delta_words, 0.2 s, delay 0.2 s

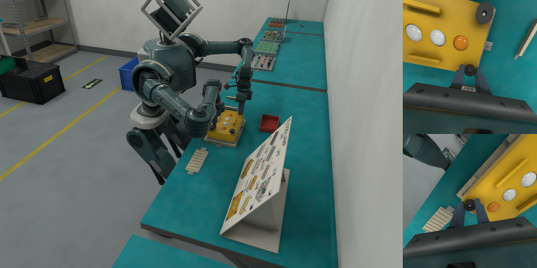R 61 750 1138, 0 100 -1, 79 0 61, 24. L 217 749 1286, -1 100 -1, 33 1 94, 24. Base. Camera 826, 1 57 82, 100 -2 0

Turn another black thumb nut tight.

R right 1 down 1 near 1 cw 11 open 15 L away 1 tipnear 1 cw 52 tipright 1 close 5 B500500500
